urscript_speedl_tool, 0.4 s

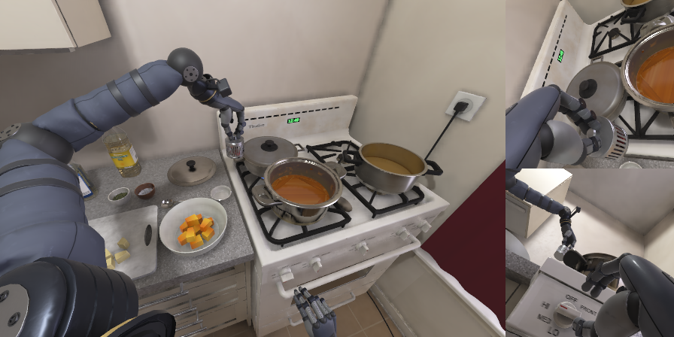R 136 652 220, -47 -1 88, 2 -100 0, 35, tips 15 22 125, 23 72 125, 6 72 125, -10 40 66, -21 39 60. L -59 279 520, 0 100 0, -69 0 -73, 7, tips 15 -40 124, 23 -60 125, 6 -63 126, -10 -43 56, -22 -42 51. Base. Head 32 38. Camera 1474, 0 61 79, 100 0 0

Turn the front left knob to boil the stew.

speedl(in_tool([0.000, 0.000, 0.000, 0.00, 0.00, 0.00]), a=5) # right
rq_move(163) # right
set_thumb([0.000, 0.000, 0.000]) # right
set_index([0.000, 0.000, 0.000]) # right
set_middle([0.000, 0.000, 0.000]) # right
set_ring([0.000, 0.000, 0.000]) # right
set_little([0.000, 0.000, 0.000]) # right
speedl(in_tool([0.000, 0.000, 0.000, 0.00, 0.00, 0.00]), a=5) # left
rq_move(255) # left
set_thumb([0.000, 0.000, 0.000]) # left
set_index([0.000, 0.000, 0.000]) # left
set_middle([0.001, 0.001, -0.002]) # left
set_ring([0.000, 0.000, 0.000]) # left
set_little([0.000, 0.000, 0.000]) # left
set_base([0.000, 0.000, 0.000])
set_head([0.00, 0.00])
